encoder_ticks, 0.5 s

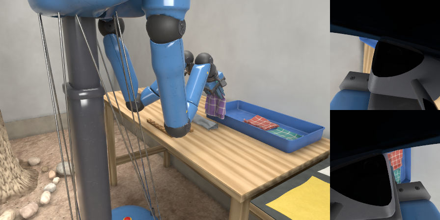R joints -27 10 128 -13 -100 -69, 523 -41 168, 63 8 -77, 78 -3 63, 7. L joints -27 9 129 -12 -99 -69, 521 42 168, 63 -10 -77, -77 -3 -63, 6. Torso joints 616. Base. Camera -336 -848 478, 52 79 -32, 84 -55 1
1737,2163,3502,1902,909,1261,7,1742,2156,3510,1914,916,1259,6,616,0,0,2048

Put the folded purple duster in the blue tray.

1762,2185,3429,1939,912,1265,6,1770,2178,3437,1952,919,1249,7,616,0,0,2048
